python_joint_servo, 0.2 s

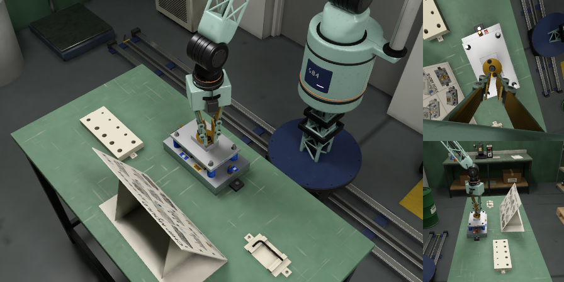R joints -2 38 108 0 34 121, 768 30 154, 0 0 -100, -88 48 0, 18. Torso joints 167. Base. Camera 1390 741 1198, -44 -50 -75, -74 67 -1
arm.servo_j([-0.041, 0.668, 1.883, 0.001, 0.587, 2.112])
arm.gripper.move(0.018)
torso.move(0.167)
base.move(0.000, 0.000, 0.000)

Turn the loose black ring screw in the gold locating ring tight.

arm.servo_j([-0.042, 0.663, 1.894, 0.002, 0.581, 1.744])
arm.gripper.move(0.026)
